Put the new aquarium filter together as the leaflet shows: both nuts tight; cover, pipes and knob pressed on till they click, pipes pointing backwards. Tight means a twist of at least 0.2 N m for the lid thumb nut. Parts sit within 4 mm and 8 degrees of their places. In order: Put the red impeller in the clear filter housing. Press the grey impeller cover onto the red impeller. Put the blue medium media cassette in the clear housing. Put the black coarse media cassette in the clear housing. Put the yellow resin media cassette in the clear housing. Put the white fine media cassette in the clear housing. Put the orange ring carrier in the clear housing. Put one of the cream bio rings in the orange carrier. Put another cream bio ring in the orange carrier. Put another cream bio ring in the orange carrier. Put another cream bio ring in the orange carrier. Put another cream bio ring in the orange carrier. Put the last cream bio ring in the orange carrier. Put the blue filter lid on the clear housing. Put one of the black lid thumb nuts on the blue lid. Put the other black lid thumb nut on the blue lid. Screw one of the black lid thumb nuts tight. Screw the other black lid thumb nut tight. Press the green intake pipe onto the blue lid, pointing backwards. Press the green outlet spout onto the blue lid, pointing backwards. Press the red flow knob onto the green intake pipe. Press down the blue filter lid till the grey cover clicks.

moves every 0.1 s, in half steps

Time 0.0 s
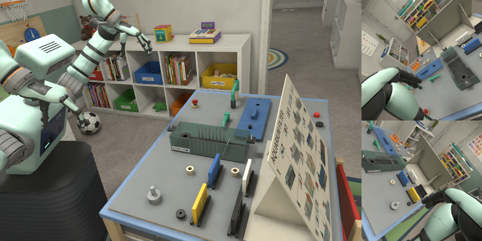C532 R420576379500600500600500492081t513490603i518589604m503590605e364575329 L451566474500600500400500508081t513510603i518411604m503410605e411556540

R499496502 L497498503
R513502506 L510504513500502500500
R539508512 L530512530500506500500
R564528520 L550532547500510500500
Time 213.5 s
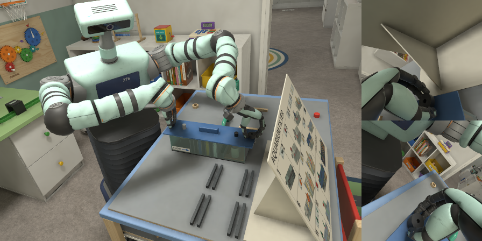C532 R476628451500600500522500598021t513522605i520556606m505555606e406585402 L544628422499600500401499487023t513480605i520445606m506444605e530570493

Rt502519494i499493497m500492496 Lt501484496i499505498m499507498
Li499506498m499507498
R497496503500512500500i499492498 L497496503500512500500
R497496503498552499500t502517495m499491497 L497496503500552500500
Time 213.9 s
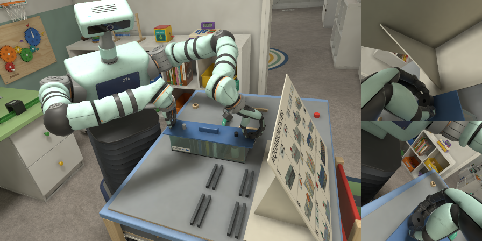C532 R476628451500600500525500597018t512524604i520556605m506554605e405584402 L544628422499600500400499491020t513477604i520445605m505445605e530570494

R497496503498588499500 L497496503500588500500t501489497i500504499m500505498
R496496502500602500500e454428493 L497496503500602500500t501488497i499505499m500506498
R499496502500602500500 L499496502500604500500t500486496i499507498m500507498
R499496502501598498500 L499496502499600502500t500485496i499508498
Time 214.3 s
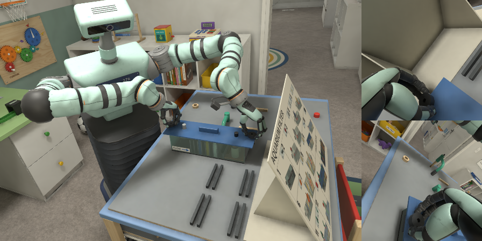C532 R476628451499600499583501556018t512523605i520555605m505553605e396569401 L544628422500600502419499559020t514477604i520445605m505445605e539576510

R496496502500596497500 L497496503499596502500t500484495m500507497e516518550
R497496503498596499500 L496498502499598502500
R497496503500600500500 L499496502499602502500m500508497
R499496502498604499500 L499496502499602502500
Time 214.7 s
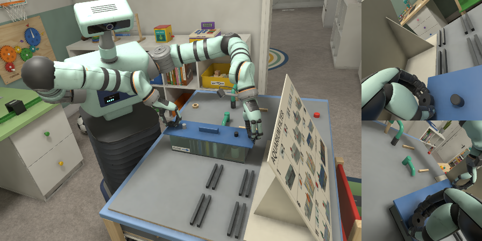C532 R476628451499600500599501484018t512524605i520555605m505553605e401552411 L544628423501600502482498598019t513476604i520445605m505445605e542580519

R499496502498598499500 L499496502497594503500
R499496502498560499500 L497496500497560503500
R499496502497520500500 L496496499499522502500
R498496499497504500500
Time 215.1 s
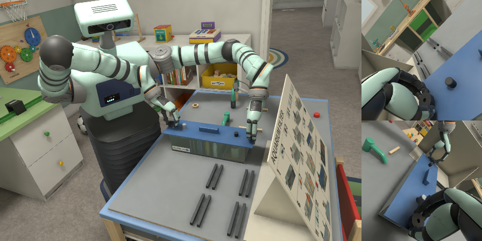C532 R476628451500600500581500442018t511523605i520555605m505553605e409544422 L544628423500600500528500596019t513476604i520445605m505445605e542586517

hold
hold
R499496502500498500500t503514497i499495499m500495498 L496496502500498500500t500489497i499506498m500505498
Rt501505499i500498499m500498499 Lt500496499i500502499m500502499
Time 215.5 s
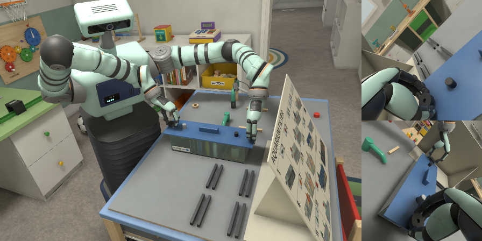C532 R476628451500600500581500442018t512523605i520555605m505553605e409544422 L544628423500600500527500596019t513477604i520445605m505445605e542586517

R498496499500496500500t500499500i500501500m500501500 L496496502500498500500t500501500i500499500m500499500
R497496500500490500500t500499500i500501500m500501500 L496496502500490500500t500501500m500499500
R499496502500458500500t500499500i500502500m500502500 L497496500501456498500t500502500i500498500m500498500
R499498502500422500500t500498500i500503500m500503500 L497496500501420498500t500502500i500497500m500498500
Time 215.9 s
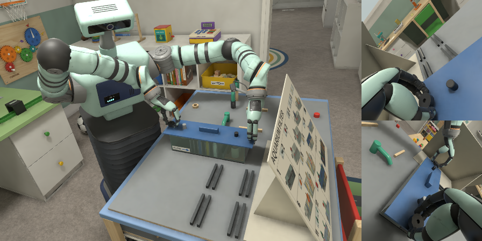C532 R476628451500600500589500455023t512520605i520556605m505555606e407547418 L544628423500600501512499599023t513479604i520443605m505443605e542584518

R496498499500404500500t500495499i500506500m500507499 L497496500500404500500t500505500i500494500m500494500
R496498499500398500500t500494499m500507499 L497496500498400499500t500504500i500496500m500495500
R497498500500400500500t501497500i500503500m500505500e464572446 L497496500498400499500
R500496500501404498500t501499500e480592452 L499496502498404499500
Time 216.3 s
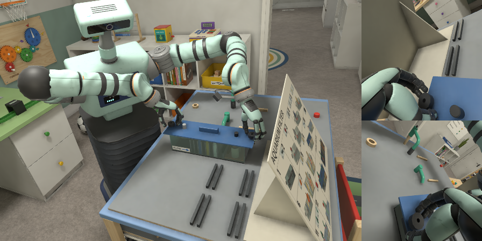C532 R476628451499600498596501527034t512516604i520562605m505562605e397560404 L544628422499600500441499581032t513483604i520438605m505438605e541577516

R500498500503402500500m501500500 L499496502501402498500m501500500
R499498502502398501500t500501500 L497496500501398498500e466472416
R497496503502396501500 L497496500501396498500
R498496506504400501500 L497494500501400498500
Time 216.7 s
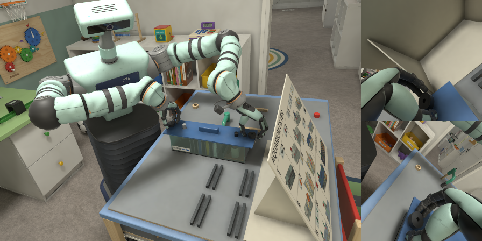C532 R476628450500600498551502586033t513516605i520562605m506562605e401579400 L544628422499600499401499517033t513483604i520438605m506438605e534571501

R498498506504430501500 L496494502503432497500
L497494503503474497500
R497496503500494500500
hold
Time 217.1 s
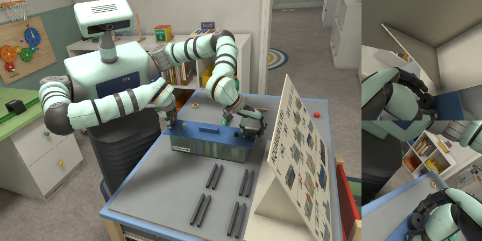C532 R476628451500600500521500598033t512516605i520562605m506562605e406584402 L544628422500600500401500487033t513483604i520438605m506438605e530569493

hold
Rt500502500i500499500m500499500 Lt500498500i500501500m500502500
Rt500505500i500495500m500496500 Lt500495500i500505500m500505500
Rt500505500 Lm500505500
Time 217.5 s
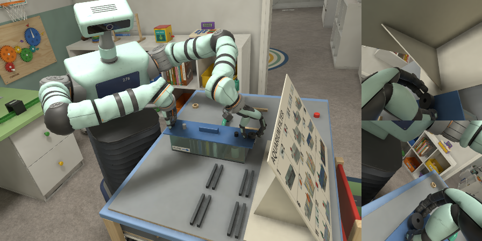C532 R476628451500600500521500598030t513518605i520560605m506561605e406584402 L544628422500600500401500487030t513482604i520440605m506440605e530569493

Rt500505500i500495500m500496500 Lt500496500i500505500m500505500
Rt500505500i500495500m500496500 Lt500496500i500505500m500505500
Rt500500499i500495500m500496500 L497496500t500496500i500505500m500505500
Rt500499500i499500500m500496500 Lt500499500i500501500m500502500
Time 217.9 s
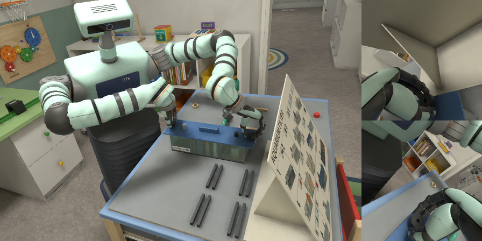C532 R476628451500600500521500598022t513521605i521556606m506556605e406584402 L544628422500600500401500487021t513478605i520445606m506444606e530569493

Rt500503499i499498499m499500500 Lt500492498i499503499m499504498
Rt501511498i499496499m499498499 Lt501486496i499505498m499507497
Rt501517496i499492498m500495498 Lt501484495i499507497m499508496
R499498502500504500500t501518495i499491498m500493497 L496496502500502500500t501484495i499508497m500509496
R499498502498536499500t501516495 L497496503500534500500i499508498
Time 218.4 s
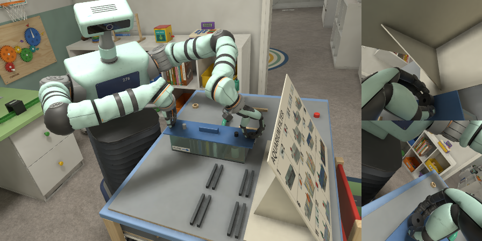C532 R476628451500600500523500597020t513523604i520555605m505556605e406584402 L544628422500600500401500488019t513476604i520445605m505444605e530570493

R499498502497578500500 L499496502499578502500
R499498502500598500500i498491497 L499496502499598502500
R499498502501602498500e463414503 L499496502499602502500
R499496502500600497500 L499498502499602502500e527524567
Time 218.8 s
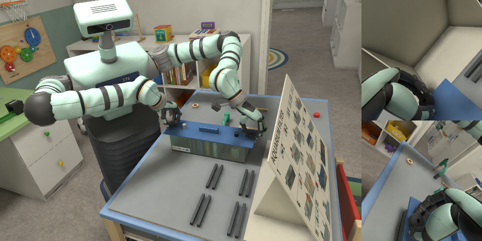C532 R476628451499600499579501561019t513523604i520554605m505555604e397571400 L544628422500600501415499552019t513476604i520446605m505445605e538575508

R497496500500596500500e500408534 L500496503499598502500
R497498500500596500500 L499496502499598502500
R499498502498600499500 L499498502499600502500
R499496502500602497500 L499496502497602500500
